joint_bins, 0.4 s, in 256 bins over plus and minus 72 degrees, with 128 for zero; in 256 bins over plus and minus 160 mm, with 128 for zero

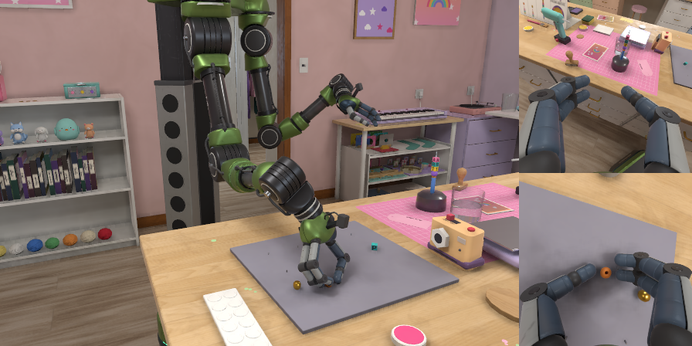R joints 48 20 84 35 -87 60, 532 -636 17, 37 -44 -82, -48 -84 24, 23, tips 0 -21 130, 12 20 131, -12 20 131. L joints 13 2 130 71 -102 60, 538 136 226, 75 -43 -50, -50 -87 0, 44, tips 0 31 145, 12 -30 146, -12 -30 146. Torso joints 551. Base. Camera 635 -1369 467, -31 91 -28, 95 32 -2

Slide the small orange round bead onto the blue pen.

128 128 128 128 128 128 27 128 132 128 128 125 128 128 124 128 128 128 128 128 128 128 89 128 128 128 128 128 128 128 128 128 128 128 128 128
